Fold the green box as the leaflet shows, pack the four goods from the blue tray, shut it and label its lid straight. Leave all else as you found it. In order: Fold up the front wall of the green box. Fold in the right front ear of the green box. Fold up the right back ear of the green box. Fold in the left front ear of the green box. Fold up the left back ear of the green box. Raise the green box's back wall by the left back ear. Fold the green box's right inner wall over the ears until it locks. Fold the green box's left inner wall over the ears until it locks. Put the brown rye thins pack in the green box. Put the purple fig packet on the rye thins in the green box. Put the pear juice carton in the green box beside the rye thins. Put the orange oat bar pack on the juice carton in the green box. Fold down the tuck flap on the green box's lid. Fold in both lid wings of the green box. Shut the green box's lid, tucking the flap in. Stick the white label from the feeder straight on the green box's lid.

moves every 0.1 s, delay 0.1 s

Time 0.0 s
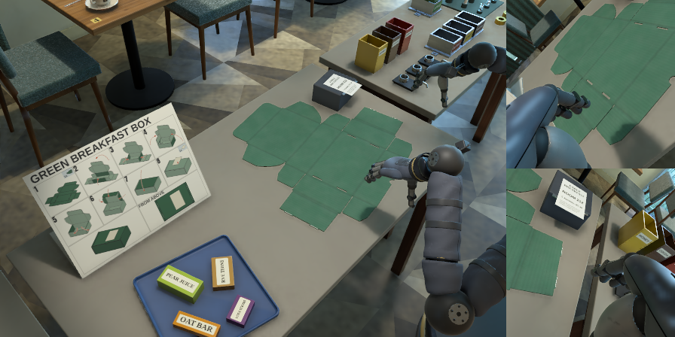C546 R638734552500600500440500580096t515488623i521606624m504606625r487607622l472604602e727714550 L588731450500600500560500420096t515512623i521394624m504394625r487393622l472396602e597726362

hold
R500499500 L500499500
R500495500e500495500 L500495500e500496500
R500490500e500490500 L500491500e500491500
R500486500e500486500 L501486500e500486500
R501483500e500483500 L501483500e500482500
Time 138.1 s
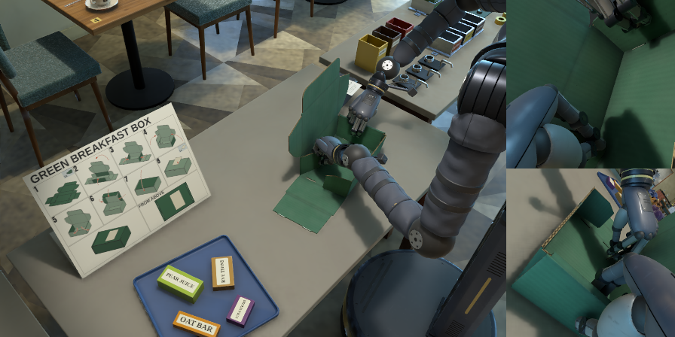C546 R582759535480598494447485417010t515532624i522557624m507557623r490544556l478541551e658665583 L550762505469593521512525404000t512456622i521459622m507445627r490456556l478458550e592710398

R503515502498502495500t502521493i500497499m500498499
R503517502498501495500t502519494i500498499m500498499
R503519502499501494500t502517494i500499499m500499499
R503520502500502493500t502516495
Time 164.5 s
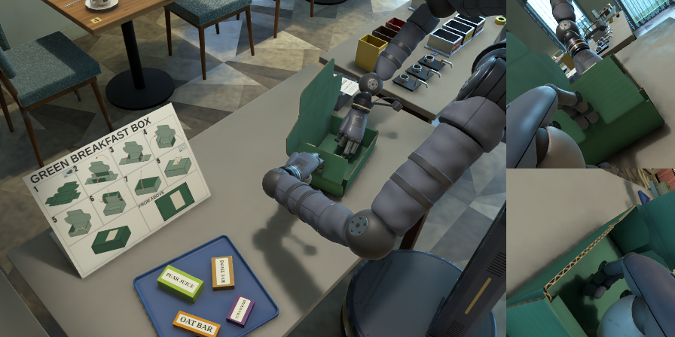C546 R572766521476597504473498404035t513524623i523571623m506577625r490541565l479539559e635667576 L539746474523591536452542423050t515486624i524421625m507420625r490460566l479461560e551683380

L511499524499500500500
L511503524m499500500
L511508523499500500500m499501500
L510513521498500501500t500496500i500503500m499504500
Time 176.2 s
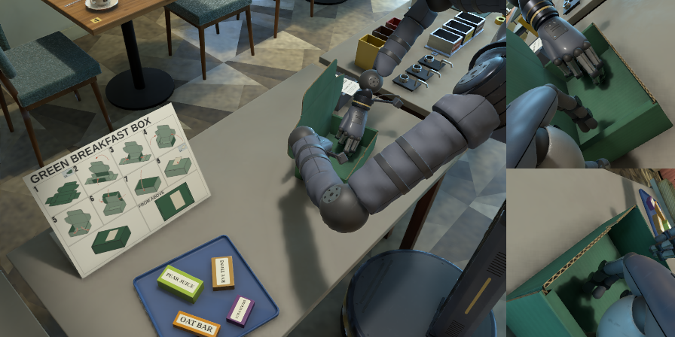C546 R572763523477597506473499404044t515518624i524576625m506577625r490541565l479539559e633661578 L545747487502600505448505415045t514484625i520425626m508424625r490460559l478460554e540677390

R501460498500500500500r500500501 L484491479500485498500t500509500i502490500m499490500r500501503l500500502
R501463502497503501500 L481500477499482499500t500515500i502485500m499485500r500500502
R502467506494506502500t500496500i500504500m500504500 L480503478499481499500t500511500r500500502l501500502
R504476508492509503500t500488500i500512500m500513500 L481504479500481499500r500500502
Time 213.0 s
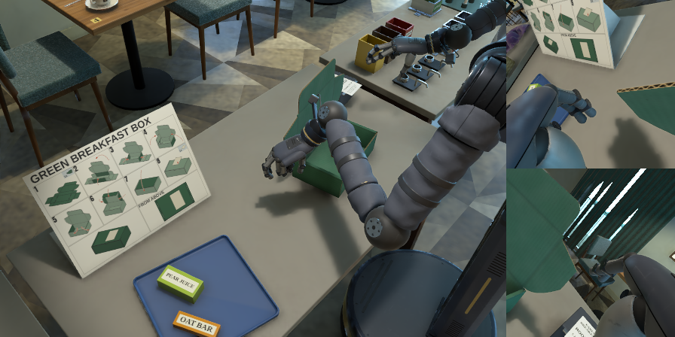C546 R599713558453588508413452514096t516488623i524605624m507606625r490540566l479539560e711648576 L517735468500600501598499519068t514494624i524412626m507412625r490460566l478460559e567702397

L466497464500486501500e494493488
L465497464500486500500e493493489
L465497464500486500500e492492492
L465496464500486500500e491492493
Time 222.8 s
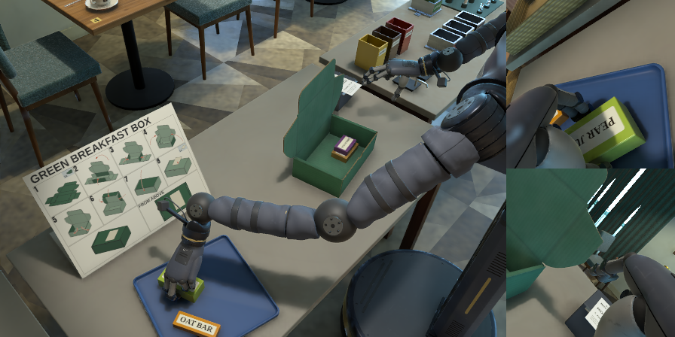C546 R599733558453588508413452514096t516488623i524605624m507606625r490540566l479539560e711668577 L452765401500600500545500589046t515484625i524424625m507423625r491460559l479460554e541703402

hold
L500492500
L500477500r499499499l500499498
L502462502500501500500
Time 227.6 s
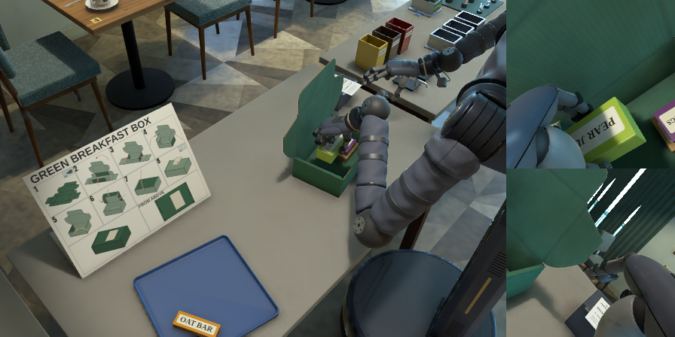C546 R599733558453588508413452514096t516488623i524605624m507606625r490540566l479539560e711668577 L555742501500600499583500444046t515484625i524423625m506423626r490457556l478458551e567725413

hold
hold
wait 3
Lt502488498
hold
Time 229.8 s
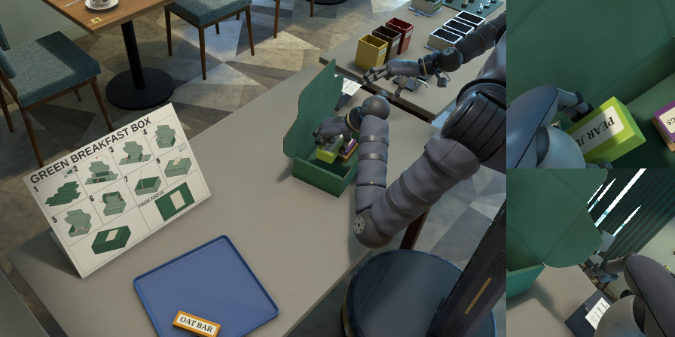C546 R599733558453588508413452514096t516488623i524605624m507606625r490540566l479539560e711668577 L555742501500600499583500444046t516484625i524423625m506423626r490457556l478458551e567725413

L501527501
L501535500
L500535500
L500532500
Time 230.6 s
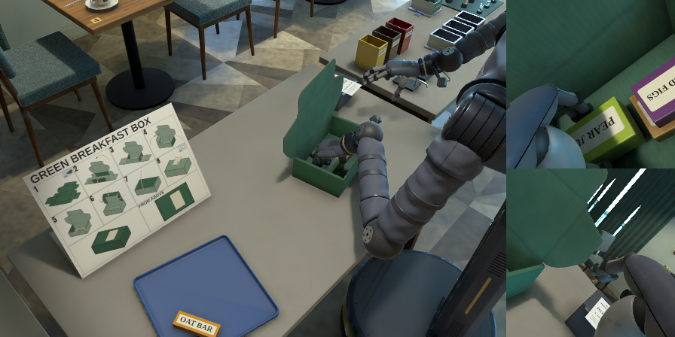C546 R599733558453588508413452514096t516488623i524605624m507606625r490540566l479539560e711668577 L555765501500600499583500445047t516484625i524423626m506423626r490457556l478458551e572726407

Lt500503500i500497500m500497500
Lt500504500i500496500m500496500
Lt500506500i500493500m500493500r500501502l500500503
Lr500502506l500501503
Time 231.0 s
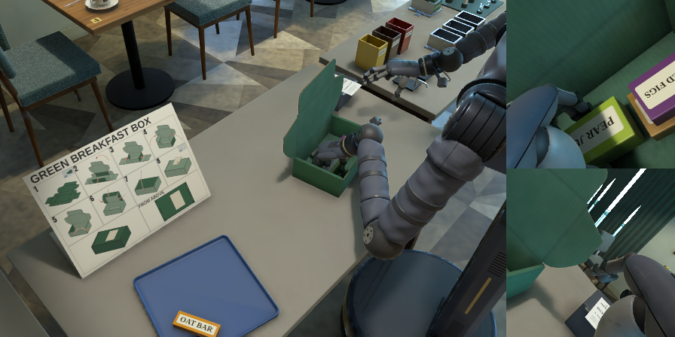C546 R599733558453588508413452514096t516488623i524605624m507606625r490540566l479539560e711668577 L555766501500600499583500445053t515488625i524420626m506420626r490457556l478458551e572726407

Lm500495500r500501504l501502506
Ll500501504
Lr500502503l500500503
Lm500500499r500502504l500500502
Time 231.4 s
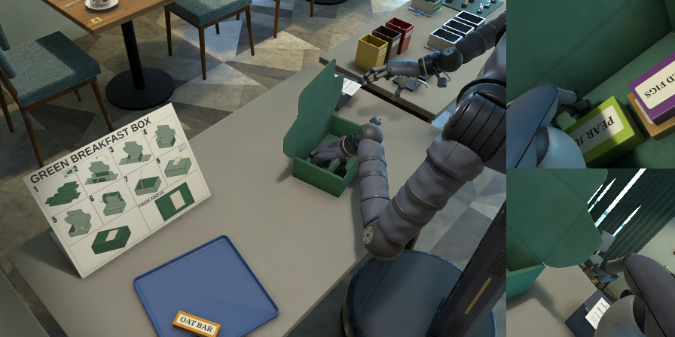C546 R599733558453588508413452514096t516488623i524605624m507606625r490540566l479539560e711668577 L555766501500600499583500445064t515492625i524414626m506414626r490459561l479460556e572726407

hold
Lr500500502
Ll500500501
Lr500499501
L500499500
L500488500l501501501
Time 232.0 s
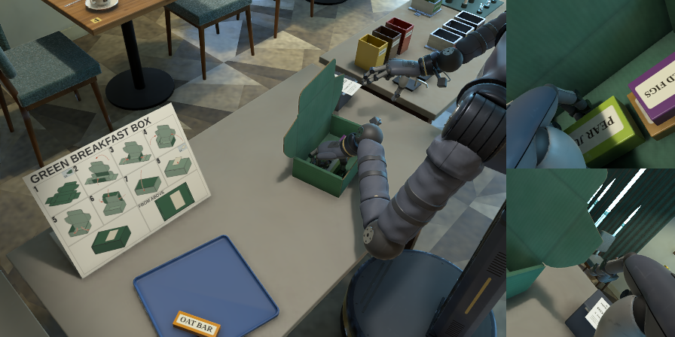C546 R599733558453588508413452514096t516488623i524605624m507606625r490540566l479539560e711668577 L555766501500600499583500445064t515493625i524414626m506414625r490460565l478460559e572726407

L500472500
L500459500
L500453499t500498500i500502500m500502501
L494457492500496500500i499501500m500501500e489496508
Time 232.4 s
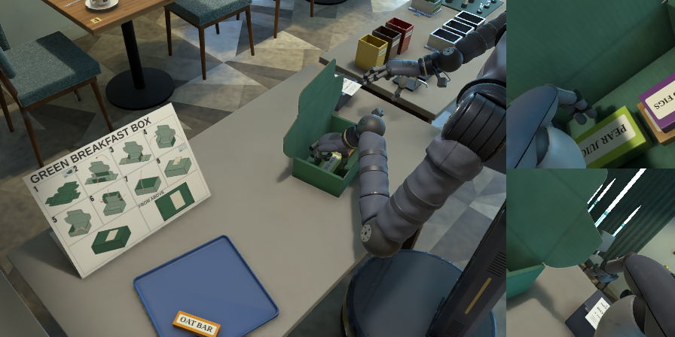C546 R599733558453588508413452514096t516488623i524605624m507606625r490540566l479539560e711668577 L555755501500600500583500445064t515493625i524414626m506414625r490460566l479461560e571726409

L487466482500492499500t500499500i500501500m500501500e489495499
L478481470500488499500t500498500i500501500m500501500
L473495462500485500500t500494500i500503500m500503500r500500499l500500498
L471503458499483500500t500499500i499500500m500501500r500500501l500500499
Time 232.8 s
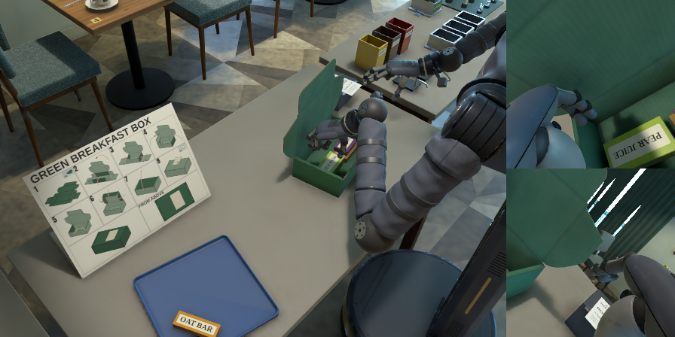C546 R599733559453588508413452514096t516488623i524605624m507606625r490540566l479539560e711668577 L550741494500600500589500454061t516491625i524415626m506415625r490460566l479461560e567724408

L471504458499483500500t500495500i500503500m500503500r500500499
L471503459500483500500t499502500i500500499m500499500r500500501l500500501e500492469
L470503459500483501500i501500500m500499500
L470503459500483501500i500499500m500499500
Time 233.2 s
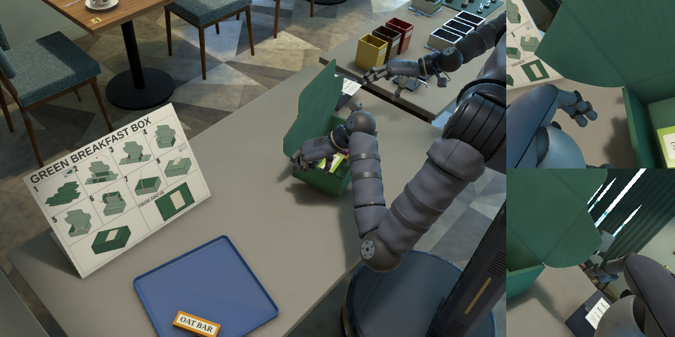C546 R599733558453588508413452514096t516488623i524605624m507606625r490540566l479539560e711668577 L537742476501600500597499477054t516487625i524418625m506418625r490460565l479461559e568722395

L470504459500483500500
L470504459499484500500
L471503459499484500500e500489478
L471503459500483500500
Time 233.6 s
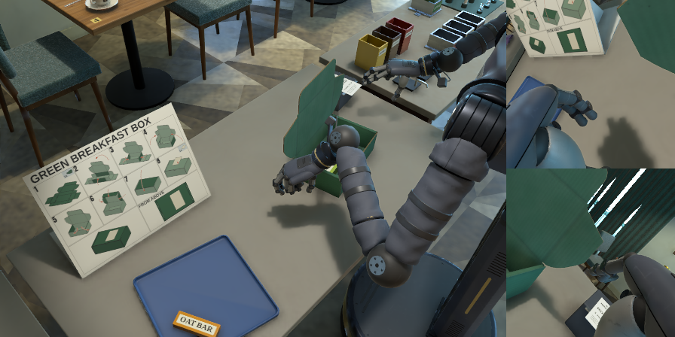C546 R599733558453588508413452514096t516488623i524605624m507606625r490540566l479539560e711668577 L524744458500600500600500502058t515489625i524417625m506417625r490460566l479461560e569718384

L470503459500483500500
L470503459499483500500
L470503459499483501500
L471504459500483501500e500492489
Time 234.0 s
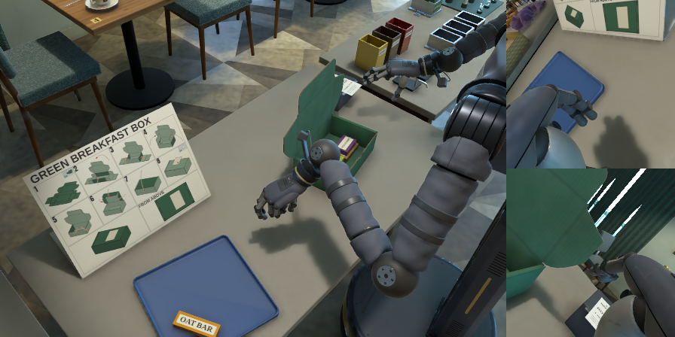C546 R599733558453588508413452514096t516488623i524605624m507606625r490540566l479539560e711668577 L511745440501600500596499527058t515490625i524417625m506417625r490460566l479461560e569714376

L471503458500483500500e498492490
L471503458499483500500e497494494
L470503459499483500500e496496497
L470503459500483501500e494496498
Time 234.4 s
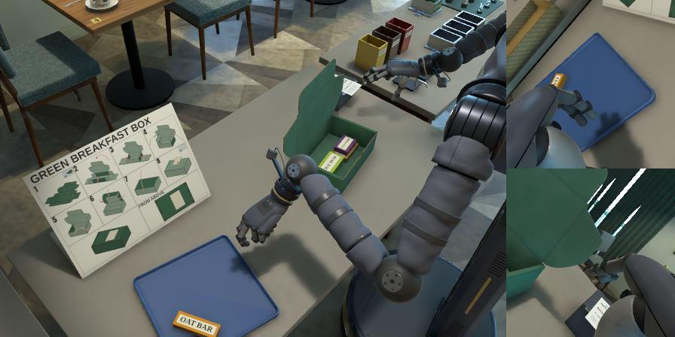C546 R599733558453588508413452514096t516488623i524605624m507606625r490540566l479539560e711668577 L500746425501600501588499548058t515490625i524417625m506417625r490460566l479461560e569711372

L470503459500483501500e492496500
L471503459499484500500e490495502
L471502459499484500500e488495504
L470503459500483501500e486495506
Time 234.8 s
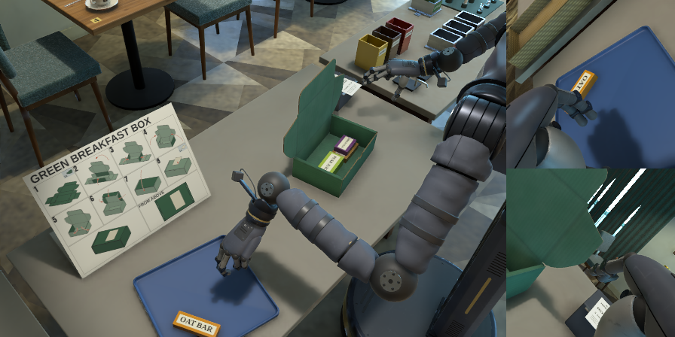C546 R599733558453588509413452514096t515488623i524605624m507606625r490540566l479539560e711668577 L485748405501600500571499571058t515490625i524417625m506417625r490460566l479461560e566709372

L470503459500483501500e484494507
L471503459499483500500e481492509
L471503460499483500500
L473503463500485500500
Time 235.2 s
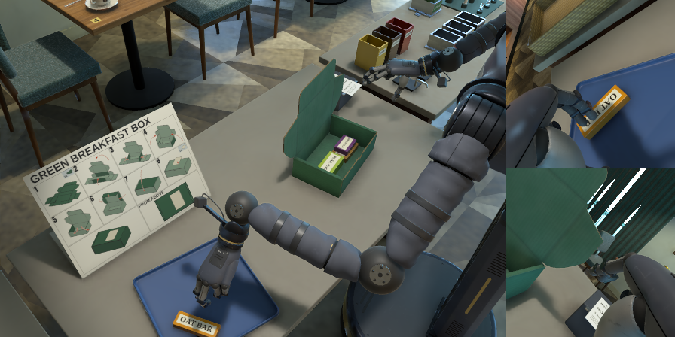C546 R599733558453588508413452514096t516488623i524605624m507606625r490540566l479539560e711668577 L472749387501600500551499586058t515490625i524417625m506417625r490460566l479461560e559707375

L477502468500488501500
L486501480499492501500
hold
hold
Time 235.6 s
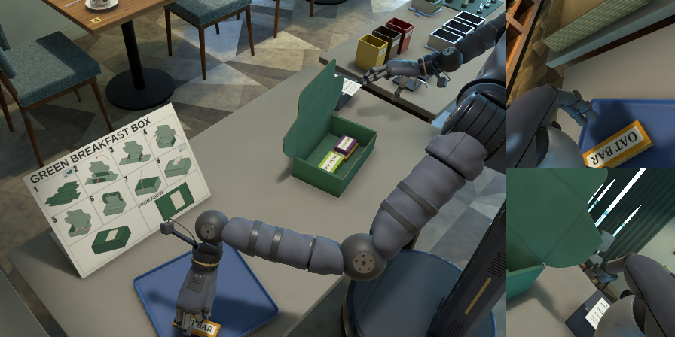C546 R599733558453588509413452514096t516488623i524605624m507606625r490540566l479539560e711668577 L463750374501600501534499594058t515490625i524417625m506417625r490460566l479461560e551703380

hold
hold
L500500500
hold
hold
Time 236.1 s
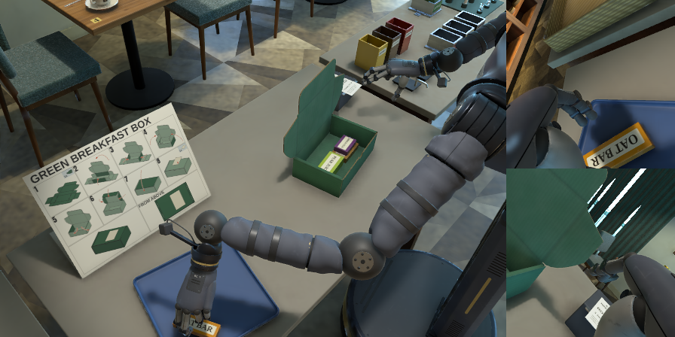C546 R599733558453588508413452514096t516488623i524605624m507606625r490540566l479539560e711668577 L463750374500600500534500594058t515490625i524417625m506417625r490460566l479461560e551703380

hold
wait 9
L502514500t500499500
L505529500t500494500i500503500m500503500r500500499l500500499
L505534500t500497500r499500500l501500500
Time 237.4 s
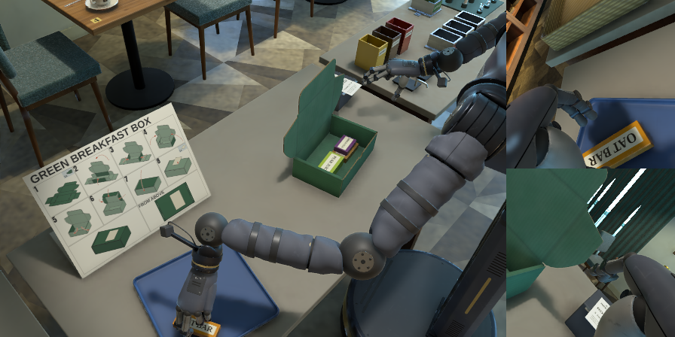C546 R599733558453588508413452514096t516488623i524605624m507606625r490540566l479539560e711668577 L463754374500600500534500594058t515489625i524417625m506417625r490460566l479461560e551703380

L502529500t500496500i500505500m500505500l500500501
L500519500t500496500i500505500m500505500l500500501
L500509501i500505500m500505500
L500503501t500496500i500505500m500505500
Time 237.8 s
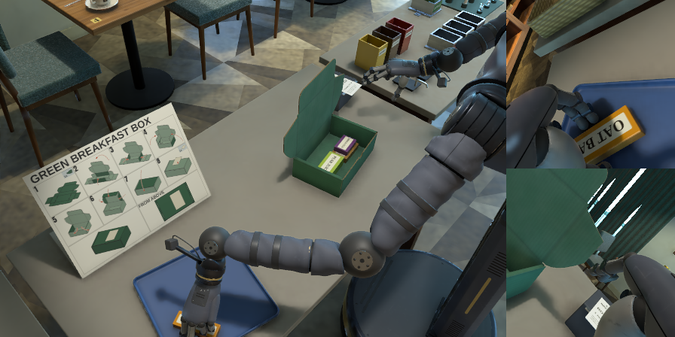C546 R599733558453588508413452514096t516488623i524605624m507606625r490540566l479539560e711668577 L464765374500600500534500594046t515484625i524423625m506423625r490460566l479461560e552706383

Lt500496500i500505500m500505500r501500500
Lt500496500i500505500m500505500
Lt500495500i500505500m500505500
Lt500495500i500505500m500505500
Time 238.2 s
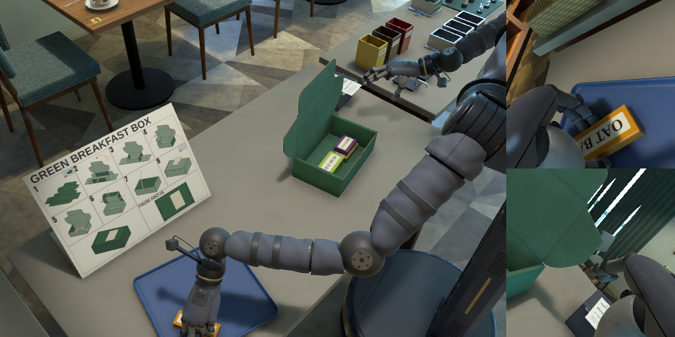C546 R599733558453588508413452514096t516488623i524605624m507606625r490540566l479539560e711668577 L464766374500600500534500594036t515479625i524429625m506429625r490460566l479461560e552707384

Lt500499500i500501500m501500500
Lt500494498i500502499m500501499r500500499l500500499
Lt501489498i499504499m500503499r500500497l501500497
Lt501487497i499506499m499506498
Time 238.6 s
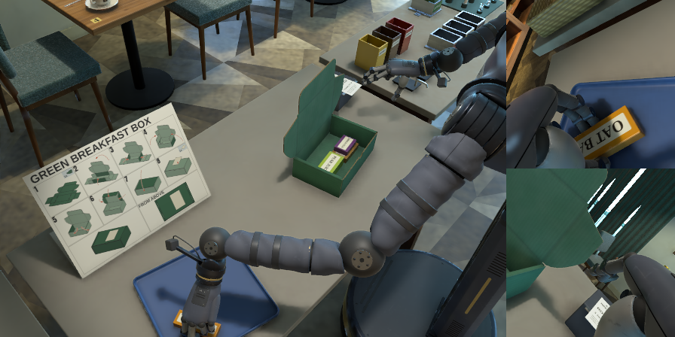C546 R599733558453588508413452514096t516488623i524605624m507606625r490540566l479539560e711668577 L464765374500600500534500594035t515479625i524430626m507429625r491460566l479461560e552707384

Lr500500497l501499497
Li500507499m500507498r500500497l501500497
hold
Lr499500497l500500498
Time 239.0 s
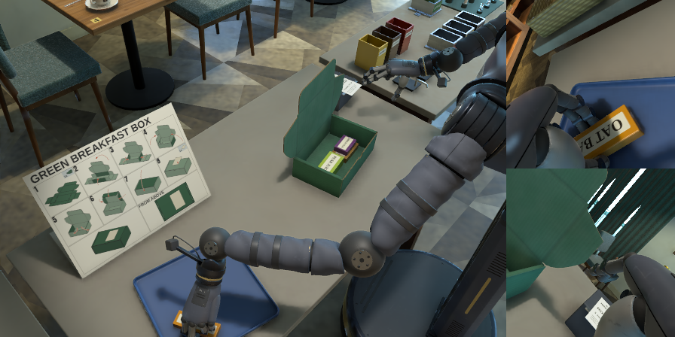C546 R599733558453588508413452514096t516488623i524605624m507606625r490540566l479539560e711668577 L464765374500600500534500594032t515477624i524430626m506430625r491460562l480461555e552707384

hold
Lr500500497l500500498
hold
Lt501488498r500499498l500499498
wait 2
Lm499505498r500499499l500499499
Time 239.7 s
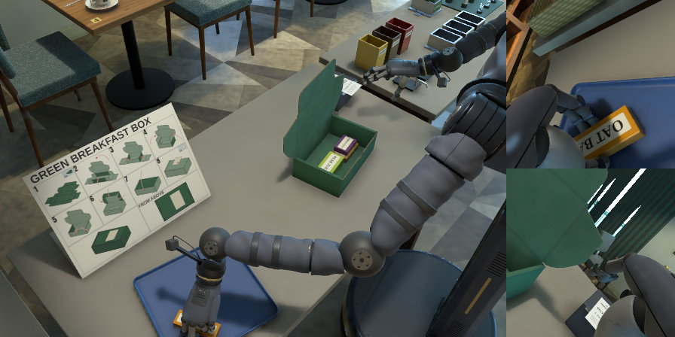C546 R599733558453588508413452514096t516488623i524605624m507606625r490540566l479539560e711668577 L464765374500600500534500594032t515478624i524431626m507430625r490459558l479460552e552707384

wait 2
Lr499499499
hold
L500496500
L500483500
L501469500500501500500
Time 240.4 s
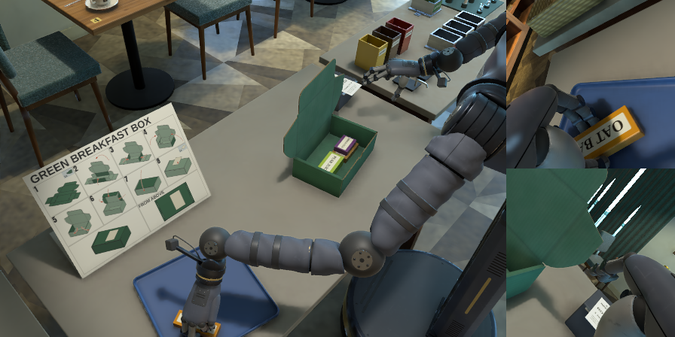C546 R599733558453588508413452514096t516488623i524605624m507606625r490540566l479539560e711668577 L464765374500600500534500594032t515478624i524431626m506430625r490458556l478459551e552707384

L504459504500502500500e502491484
L508458511500505500500
L516471524500511500500
L525486534500516499500
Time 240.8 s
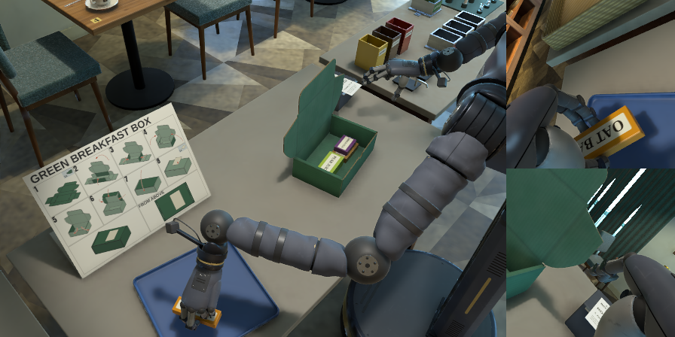C546 R599733558453588509413452514096t516488623i524605624m507606625r490540566l479539560e711668577 L465749376500600500537500593032t515478624i524431626m506430625r490458556l478459551e553704378

L529495539500518499500
L529498540500518500500
L528499541501518500500e516505490
L528498540501518499500
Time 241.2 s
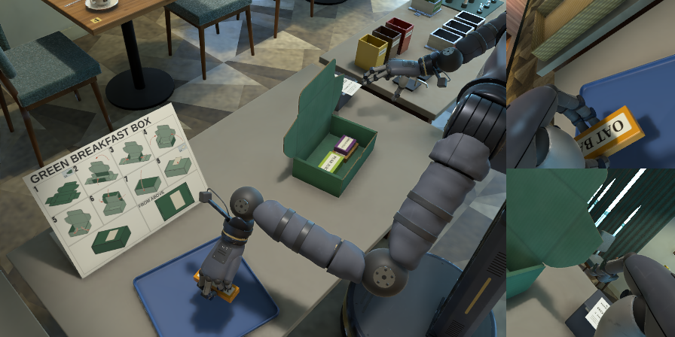C546 R599733558453588508413452514096t516488623i524605624m507606625r490540566l479539560e711668577 L477745391500600499559501581032t515478624i524431626m506430625r490458556l478459551e562707372

L528498539500518499500
L528499540500518499500
L528499540501518500500
L528498540501518500500e507501498
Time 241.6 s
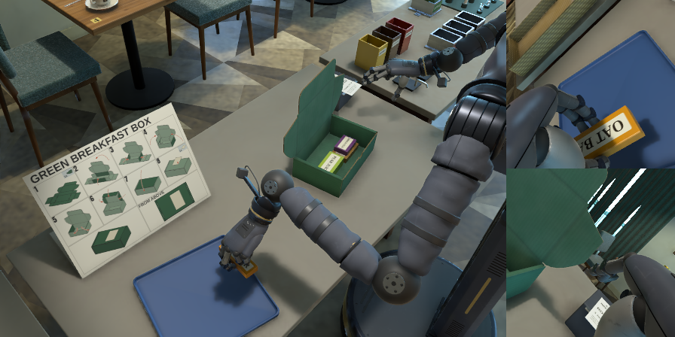C546 R599733558453588509413452514096t516488623i524605624m507606625r490540566l479539560e711668577 L488745406500600499576500565032t515478624i524431626m506430625r490458556l478459551e568709370

L529498539500518499500e504501499
L528497539500518499500e502502501
L528498539500518500500e501504503
L527498539501518500500e500504505
